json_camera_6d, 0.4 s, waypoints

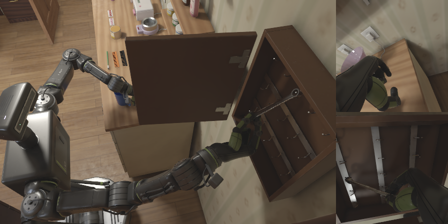R 219 16 660, 38 -92 1, 88 37 29, 0, tips 16 39 124, 23 53 126, 7 53 125, -10 43 56, -22 42 51. L -143 -51 1415, 5 58 81, -89 39 -23, 16, tips 17 -25 107, 17 -69 108, 6 -43 74, -10 -40 66, -21 -39 60. Camera 1297, 0 -56 -83
{"right": {"position": [0.219, 0.016, 0.660], "rotation": [0.271, 0.105, -0.957, 0.884, 0.366, 0.291], "gripper": 0.000, "thumb": [0.016, 0.039, 0.124], "index": [0.023, 0.053, 0.126], "middle": [0.007, 0.053, 0.125], "ring": [-0.010, 0.043, 0.056], "little": [-0.022, 0.042, 0.051]}, "left": {"position": [-0.143, -0.051, 1.415], "rotation": [0.451, 0.715, -0.534, -0.891, 0.392, -0.228], "gripper": 0.016, "thumb": [0.017, -0.025, 0.107], "index": [0.017, -0.069, 0.108], "middle": [0.006, -0.043, 0.074], "ring": [-0.010, -0.040, 0.066], "little": [-0.021, -0.039, 0.060]}}

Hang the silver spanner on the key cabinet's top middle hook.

{"right": {"position": [0.225, 0.017, 0.666], "rotation": [0.271, 0.105, -0.957, 0.884, 0.366, 0.291], "gripper": 0.000, "thumb": [0.019, 0.058, 0.116], "index": [0.021, 0.041, 0.120], "middle": [0.005, 0.044, 0.120], "ring": [-0.010, 0.044, 0.056], "little": [-0.021, 0.041, 0.052]}, "left": {"position": [-0.145, -0.051, 1.416], "rotation": [0.458, 0.713, -0.531, -0.888, 0.400, -0.229], "gripper": 0.016, "thumb": [0.017, -0.025, 0.106], "index": [0.017, -0.069, 0.108], "middle": [0.006, -0.043, 0.074], "ring": [-0.010, -0.040, 0.066], "little": [-0.021, -0.039, 0.060]}}
